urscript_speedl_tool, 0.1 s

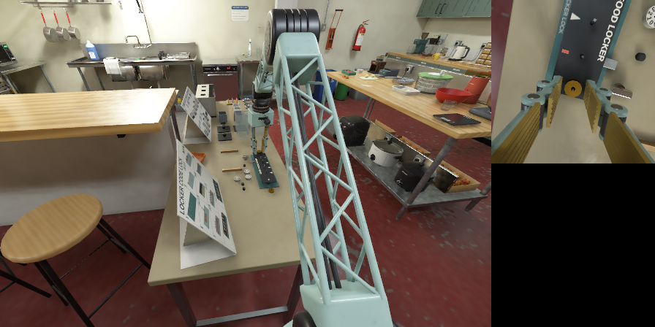R 79 621 998, 0 100 0, -96 0 -29, 37. Base. Head -31 36. Camera 680, 0 59 81, 100 0 0

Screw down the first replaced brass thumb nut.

speedl(in_tool([0.000, 0.000, 0.000, 0.00, -0.01, -0.44]), a=5)
rq_move(201)
set_base([0.000, 0.000, 0.00])
set_head([0.00, 0.00])
